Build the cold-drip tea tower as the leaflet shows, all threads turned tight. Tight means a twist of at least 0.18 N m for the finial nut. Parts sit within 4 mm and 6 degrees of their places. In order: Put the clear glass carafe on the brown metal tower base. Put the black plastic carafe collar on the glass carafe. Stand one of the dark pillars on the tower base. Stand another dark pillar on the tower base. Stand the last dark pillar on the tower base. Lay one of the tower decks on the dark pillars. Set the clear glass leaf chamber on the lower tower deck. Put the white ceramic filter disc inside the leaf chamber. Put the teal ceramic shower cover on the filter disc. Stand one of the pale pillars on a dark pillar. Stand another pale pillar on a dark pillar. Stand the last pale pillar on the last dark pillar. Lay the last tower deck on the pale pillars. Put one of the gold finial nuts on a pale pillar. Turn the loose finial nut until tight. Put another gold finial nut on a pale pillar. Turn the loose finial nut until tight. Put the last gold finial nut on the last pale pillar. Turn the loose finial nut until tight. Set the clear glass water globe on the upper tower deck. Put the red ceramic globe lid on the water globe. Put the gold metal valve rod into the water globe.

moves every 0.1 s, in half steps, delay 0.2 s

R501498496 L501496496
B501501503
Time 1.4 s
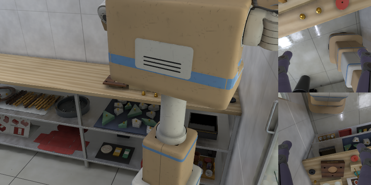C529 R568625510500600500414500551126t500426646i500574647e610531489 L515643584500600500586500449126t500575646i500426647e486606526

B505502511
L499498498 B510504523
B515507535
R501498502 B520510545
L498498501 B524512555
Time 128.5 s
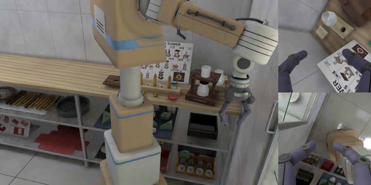C529 R581633436500599488401498485033t500475646i500525646e565544399 L579612660559580497424555464069t500543646i500457647e520567608

L526448522556548519500e502492508
L530448517561552523500e500492507
L534450510565558528500e500494504
L538456500567562533500e498496506
L540464490568564539500e498496506
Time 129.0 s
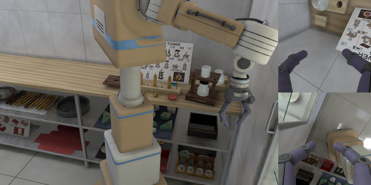C529 R581633436500599488401498485033t500475646i500525646e565544399 L586600666547587517413542524069t500543646i500457647e520566610

L538476482567566540500e498500506
L532490476564566545500e497502505
L527506472564566553500e496500507
L519520470560564555500e494502506
L509534470555560554500e494506506
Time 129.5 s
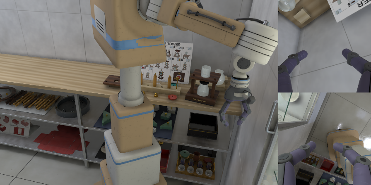C529 R581633436500599488401498485033t500475646i500525646e565545399 L596594663531583546441479578069t500543646i500457647e519566612

L500546474553558558500e492506505
L490552482548552559500e494504506
L480554490543546556500e494506506
L473554494539540554500e492506505
L471548501532534547500e496502507
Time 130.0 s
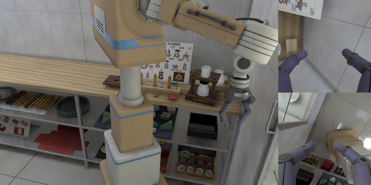C529 R581633436500599488401498485033t500475646i500525646e565545399 L597605658521568570508427568069t500543646i500457647e516568614

L470544502525528542500
L471536505521522537500
L475526505518516528500
L480518506511512519500
L488508504505506510500
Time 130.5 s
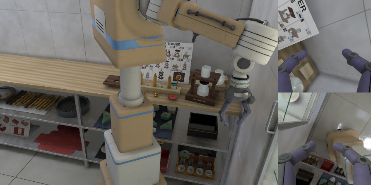C529 R581633436500599488401498485033t500475646i500525646e565545399 L591617658517555582553425539069t500543646i500457647e514569616

L492502502
hold
hold
hold
hold
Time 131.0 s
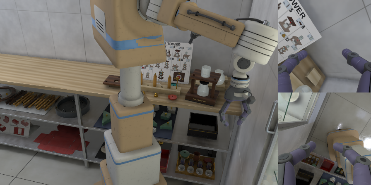C529 R581633436500599488401498485033t500475646i500525646e565545399 L589619659517553583560427534069t500543646i500457647e513570617

hold
L494496501
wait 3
R497502501 L496502500
R497512501e502520504 L496512500e508506498
R497528501e502536504 L496528500e510520499
R497542501e502546504 L496542502e511530498
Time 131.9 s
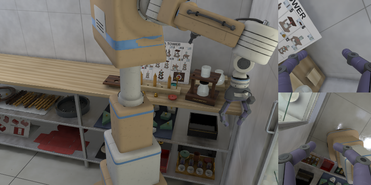C529 R581634436500599488401498485033t500475646i500525646e565546399 L589620658517553583560427534069t500543646i500457647e513570617

R497552501e504550505 L496552502e513534491
R496548502e504548505 L497548501e512536493
R496542502e502546504 L496540500e509536494
R497538501e502544504 L496538500e509534494
R497538501e502542504 L496538500e509532494
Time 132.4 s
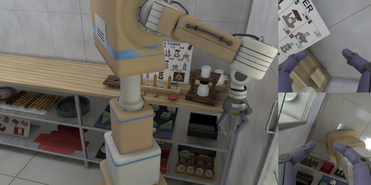C529 R581646436500599488401498485033t500475646i500525646e565558399 L589632659517552584560427534069t500543646i500457647e515580617

R497536501e502540504 L497536501e509532494
R497534501e503540502 L497534501e509532494
R497530501e503538502 L497532501e509530496
R496526502e503536502 L496526500e507532500
Re503524502 L494514501e508516498
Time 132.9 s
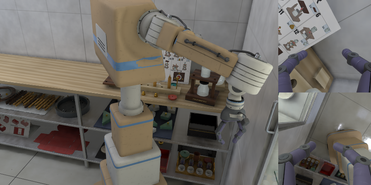C529 R581657436500599488401498485033t500475646i500525646e565568399 L589642659517552584560427534069t500543646i500457647e516589616

R497500501
hold
L496498500
hold
hold
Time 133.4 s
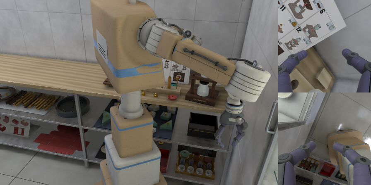C529 R581660436500599488401498485033t500475646i500525646e565571399 L589645659517552584560427534069t500543646i500457647e517591617

R499490502e504494505 L496490500e506490494
R497476501e504480505 L496476500e510470492
R497458501e502464504 L497458501e513452491
R497446501e503454502 L497446501e512446493
R496446502e503454502 L494446501e508448495
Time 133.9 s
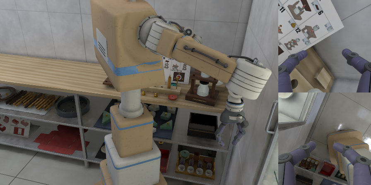C529 R581655436500599488401498485033t500475646i500525646e565567399 L589641659517552583560427534069t500543646i500457647e518586616

R496452502e502460504 L493454500e509450494
R497454501e504460505 L494454501e510450492
R497460501e504462505 L496460500e509452489
R497476501e503472507 L494476501e510462485
hold
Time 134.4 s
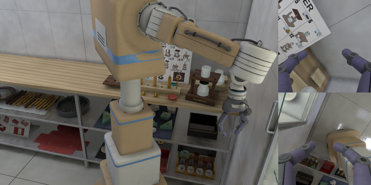C529 R581643436500599488401498485033t500475646i500525646e565556399 L589629659517552584560427534069t500543646i500457647e519573616

hold
hold
hold
hold
R497502501e502506504 L496502500e506502494
R497514501e502520504 L496514500e507514493
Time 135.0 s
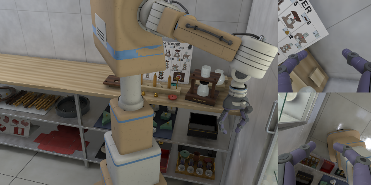C529 R581642436500599488401498485033t500475646i500525646e565554399 L589628659517552584560427534069t500543646i500457647e519571615

R497532501e504536505 L496532500e508528491
R497544501e504544505 L496546502e509538489
R496550502e504548505 L496548502e508542488
R496546502e502548504 L496546500e506542490
R497538501e502544504 L496540500e504538493
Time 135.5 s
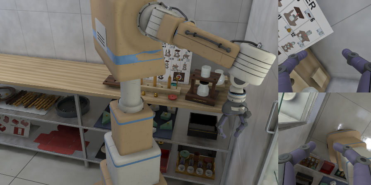C529 R581650436500599488401498485033t500475646i500525646e565563399 L589636659517553583560427534069t500543646i500457647e521578614

R497534501e503538502 L494534501e506536494
R497532501e503538502 L494532501e505536496
R496528502e503538502 L496528500e506536499
R497512501e503524502 Le506518499
hold
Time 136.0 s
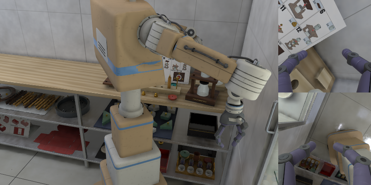C529 R581661436500599488401498485033t500475646i500525646e565573399 L589647659517552583560427534069t500543646i500457647e521588614

hold
hold
L494500501
hold
R496490502e504494505 L496492500e503494495
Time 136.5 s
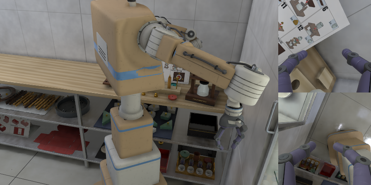C529 R581662436500599488401498485033t500475646i500525646e565574399 L589648659517552583560427534069t500543646i500457647e521589614

R496478502e504482505 L496478500e503480495
R497462501e502466504 L494462501e503464495
R497450501e502458504 L494450501e503454495
R497438501e503450502 L494438501e504446498
R496446502e503454502 L494446501e505450496
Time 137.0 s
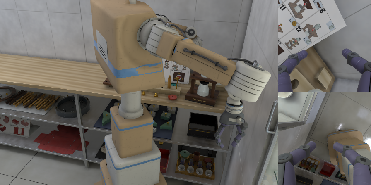C529 R581657436500599488401498485033t500475646i500525646e565568399 L589643659517552584560427534069t500543646i500457647e521582614

R497456501e504460505 L496456500e504456493
R499454502e504458505 L496454500e504456493
R497456501e504460505 L496456500e503458495
R496456502e502460504 L494456501e503458495
R497454501e502460504 L494456501e504454493
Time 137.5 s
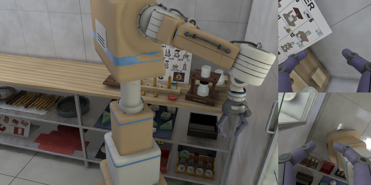C529 R581644436500599488401498485033t500475646i500525646e565556399 L589630659517552583560427534069t500543646i500457647e521570614

R497456501e502458504 L494456501e505454492
R497462501e504462505 L496460500e506456490
R496472502e504470505 L496470500e505466489
Le504484490
hold
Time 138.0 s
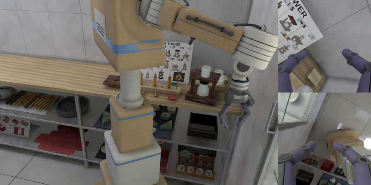C529 R581634436500599488401498485033t500475646i500525646e565545399 L589619659517552584560427534069t500543646i500457647e522559613

R497496501
hold
hold
B501499499
B507496492
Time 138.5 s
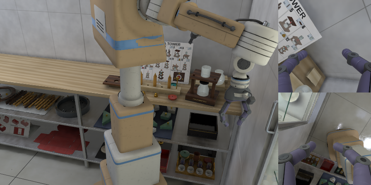C529 R581634436500599488401498485033t500475646i500525646e565545399 L589619659517552583560427534069t500543646i500457647e522559613

B516491482
B524487474
B526485472
B522488477
B514493486
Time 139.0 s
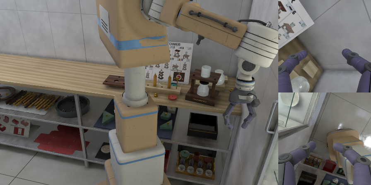C529 R586634429499599488400498491033t500475646i500525646e568545393 L608619650522553582562428530069t500543646i500457647e538559608

hold
hold
hold
hold
hold
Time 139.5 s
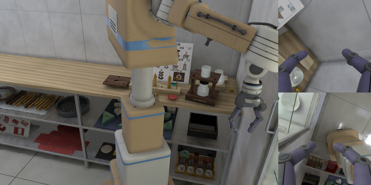C529 R586633426500599488400499493033t500475646i500525646e568545390 L614619647524552582562427528069t500543646i500457647e543559608

hold
hold
hold
hold
hold
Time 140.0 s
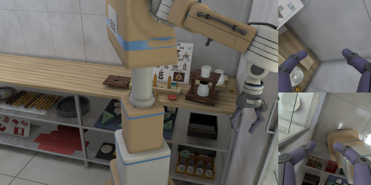C529 R587634425499599488400498494033t500475646i500525646e568545390 L615619646524552582563427528069t500543646i500457647e544559607

B499501498
B493505488
B483512471
B472521454
B465527443
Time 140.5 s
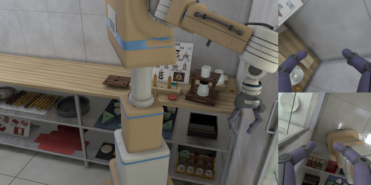C529 R582634423498599488400498498033t500475646i500525646e560545389 L618620643527553581564428526069t500543646i500457647e544559607

B462529437
B464527441
B470522451
B482513469
hold
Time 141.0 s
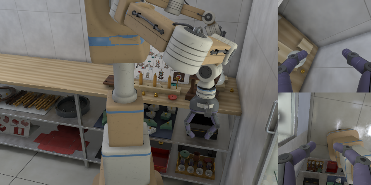C529 R540633418497599489402499517033t500475646i500525646e515545388 L619619626543552574567427513069t500543646i500457647e542559604

hold
hold
hold
hold
hold
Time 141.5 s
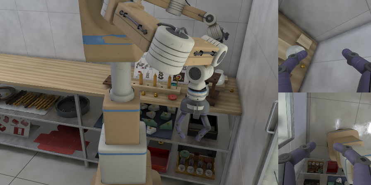C529 R538634417496599489402498520033t500475646i500525646e509545388 L622619623544553573568428511069t500543646i500457647e543559604

hold
hold
hold
hold
hold
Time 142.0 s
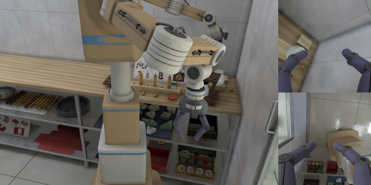C529 R537634417496599489402498520033t500475646i500525646e509545388 L621619623544553573568427511069t500543646i500457647e542559604

B499499507
B498497522
B497495539
B496494554
B495493561
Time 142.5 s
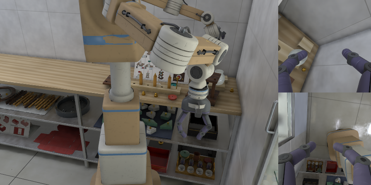C529 R542633420497599489401498514033t500475646i500525646e516545389 L614619631540552575567427515069t500543646i500457647e537559607

B495493562
B496494552
B497495538
B498497520
hold
